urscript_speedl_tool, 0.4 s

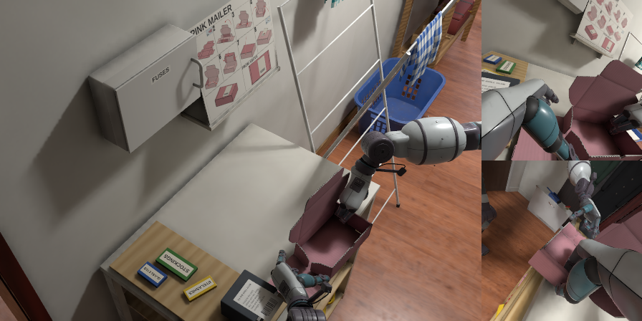R 340 1281 974, -11 99 8, -58 0 -82, 0, tips 21 44 152, 25 69 153, 9 56 78. L 180 1237 760, 48 55 68, 81 1 -58, 86, tips 22 14 152, 21 -129 153, 8 -56 96. Base. Camera 2094, 0 73 69, 100 0 0

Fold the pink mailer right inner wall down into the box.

speedl(in_tool([-0.011, -0.001, 0.000, 0.00, 0.00, 0.00]), a=5) # right
rq_move(255) # right
set_thumb([0.004, 0.030, -0.013]) # right
set_index([0.005, -0.031, -0.012]) # right
set_middle([0.000, 0.000, 0.000]) # right
speedl(in_tool([0.002, 0.023, -0.015, 0.02, -0.21, 0.26]), a=5) # left
rq_move(116) # left
set_thumb([0.002, -0.043, 0.004]) # left
set_index([0.001, 0.028, 0.004]) # left
set_middle([0.000, 0.000, 0.000]) # left
set_base([0.000, 0.000, 0.000])
